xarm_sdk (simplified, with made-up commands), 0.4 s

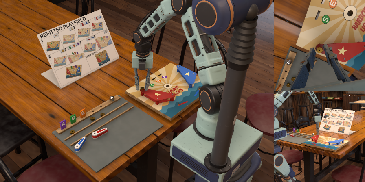R 520 -137 88, 0 0 -100, -77 -64 0, 30. Base. Camera -446 907 1154, 55 -57 -61, -72 -69 0
arm.set_servo_cartesian([520.4, -137.2, 87.5, 179.8, -0.2, -50.2])
arm.set_gripper_position(184)
base.move(0.0, 0.0, 0.0)

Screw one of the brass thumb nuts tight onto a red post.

arm.set_servo_cartesian([520.4, -137.4, 87.5, 179.9, -0.1, -39.3])
arm.set_gripper_position(92)
base.move(-0.1, 0.1, 0.0)
